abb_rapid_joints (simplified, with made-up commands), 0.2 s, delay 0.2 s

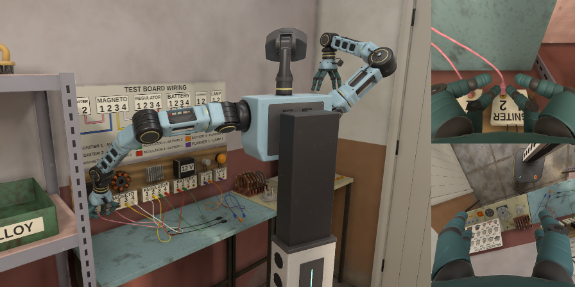R joints 32 140 -4 106 143 -108 -82, 266 -392 625, 0 0 -100, 0 100 0, 112, tips 19 -66 131, 19 66 131, -19 66 131, -19 -66 131. L joints 58 92 -104 67 125 -31 -117, 336 684 124, 32 9 -94, -28 96 -1, 29, tips 19 23 109, 19 -23 109, -19 -11 133, -19 12 133. Torso joints 852. Base. Camera -946 686 692, 90 -37 -22, -38 -93 -1
T_ROB_R: MoveAbsJ [32.4,140.0,-3.9,105.9,142.8,-107.6,-82.4], v10, fine, tool0;
T_ROB_R: g_MoveTo 111.7;
T_ROB_R: Set_thumb [18.6,-65.8,131.2];
T_ROB_R: Set_index [18.6,65.7,131.2];
T_ROB_R: Set_middle [-18.6,65.7,131.2];
T_ROB_R: Set_ring [-18.6,-65.7,131.2];
T_ROB_L: MoveAbsJ [57.9,91.7,-104.2,66.8,125.2,-30.8,-116.8], v10, fine, tool0;
T_ROB_L: g_MoveTo 29.3;
T_ROB_L: Set_thumb [18.6,22.7,109.1];
T_ROB_L: Set_index [18.6,-22.8,109.1];
T_ROB_L: Set_middle [-18.6,-11.0,133.1];
T_ROB_L: Set_ring [-18.6,11.6,133.1];
Set_torso [852.2];
Set_base [0.0,0.0,0.0];

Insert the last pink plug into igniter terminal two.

T_ROB_R: MoveAbsJ [32.4,140.0,-3.8,105.9,142.8,-107.6,-82.4], v10, fine, tool0;
T_ROB_L: MoveAbsJ [58.0,89.7,-103.9,64.3,125.9,-31.5,-117.3], v50, fine, tool0;
T_ROB_L: g_MoveTo 29.9;
T_ROB_L: Set_thumb [18.6,23.2,109.1];
T_ROB_L: Set_index [18.6,-23.7,108.9];
T_ROB_L: Set_middle [-18.6,6.3,125.4];
T_ROB_L: Set_ring [-18.6,-4.6,126.6];
